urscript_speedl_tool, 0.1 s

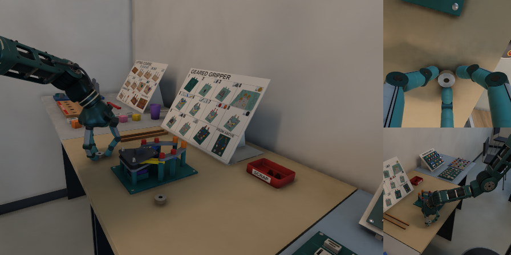R -263 302 626, 0 100 0, -94 0 -35, 32, tips 0 -24 153, 21 12 152, -21 12 152. Base. Camera 318, 2 31 95, 100 -7 0

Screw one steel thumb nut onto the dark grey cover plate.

speedl(in_tool([0.000, 0.000, 0.000, 0.00, 0.00, 0.00]), a=5)
rq_move(216)
set_thumb([0.000, 0.015, 0.001])
set_index([0.000, 0.000, 0.000])
set_middle([0.000, 0.000, 0.000])
set_base([0.000, 0.000, 0.00])
